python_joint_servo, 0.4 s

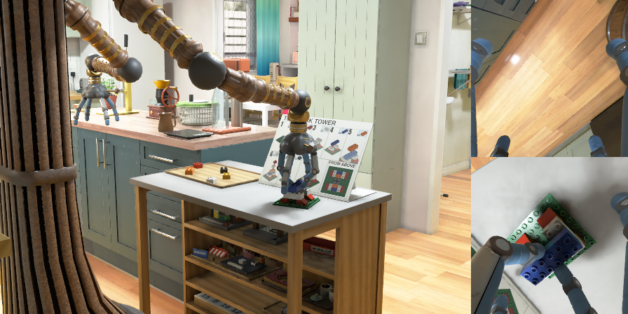R joints 77 52 -97 78 54 -78 -105, 602 -556 71, 0 0 -100, -38 92 0, 25, tips 0 -23 177, 115 0 177, 1 22 176, -116 0 177. L joints -3 47 86 97 -48 -98 1, 454 674 188, 0 0 -100, 0 -100 0, 195, tips 0 110 179, 110 0 179, 0 -110 179, -110 0 179. Torso joints 567. Base. Camera -770 -1884 529, 62 76 -19, 77 -64 0
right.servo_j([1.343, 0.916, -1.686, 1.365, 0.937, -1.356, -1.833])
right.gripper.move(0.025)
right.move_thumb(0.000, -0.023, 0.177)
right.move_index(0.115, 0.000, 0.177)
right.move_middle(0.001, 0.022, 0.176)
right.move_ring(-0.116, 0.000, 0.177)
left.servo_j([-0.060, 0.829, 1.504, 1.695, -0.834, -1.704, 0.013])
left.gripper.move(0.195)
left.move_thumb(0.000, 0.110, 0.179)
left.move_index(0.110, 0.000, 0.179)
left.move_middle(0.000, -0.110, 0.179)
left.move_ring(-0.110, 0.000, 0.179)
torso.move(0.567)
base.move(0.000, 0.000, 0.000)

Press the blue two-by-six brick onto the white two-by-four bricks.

right.servo_j([1.332, 0.902, -1.689, 1.331, 0.929, -1.332, -1.844])
right.gripper.move(0.010)
right.move_thumb(0.000, -0.006, 0.168)
right.move_middle(0.000, -0.003, 0.162)
left.servo_j([-0.062, 0.829, 1.504, 1.694, -0.835, -1.704, 0.016])
